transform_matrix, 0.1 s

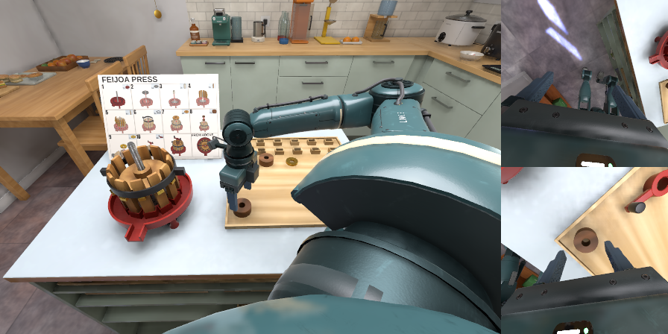R 351 -341 75, 0 0 -100, 26 -97 0, 72. L 412 225 342, 0 0 -100, 0 -100 0, 110. Base. Head -50 41. Camera 83 -64 511, 49 -58 -66, -76 -65 0
right matrix: 0.966 0.258 -0.002 0.351 0.258 -0.966 -0.002 -0.341 -0.002 0.001 -1.000 0.075; gripper: 0.072
left matrix: 1.000 0.000 0.000 0.412 0.000 -1.000 0.000 0.225 0.000 0.000 -1.000 0.342; gripper: 0.110
base: 0.000 0.000 0.000
head: -0.869 0.717

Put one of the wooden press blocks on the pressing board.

right matrix: 0.966 0.257 -0.002 0.351 0.257 -0.966 -0.004 -0.340 -0.003 0.003 -1.000 0.060
left matrix: 1.000 0.000 0.000 0.413 0.000 -1.000 0.000 0.225 0.000 0.000 -1.000 0.341
head: -0.867 0.717
